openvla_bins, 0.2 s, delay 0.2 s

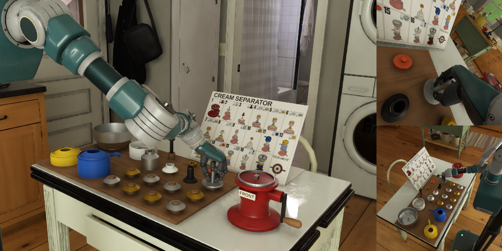R 82 176 1262, -2 96 26, 100 0 8, 9, tips 15 34 124, 24 58 126, 7 57 125, -10 41 59, -22 41 54. Camera 1329, 2 -96 -27

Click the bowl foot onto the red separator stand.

129 111 121 128 128 128 0 129 128 128 128 128 128 128 128 128 127 129 127 128 128 127
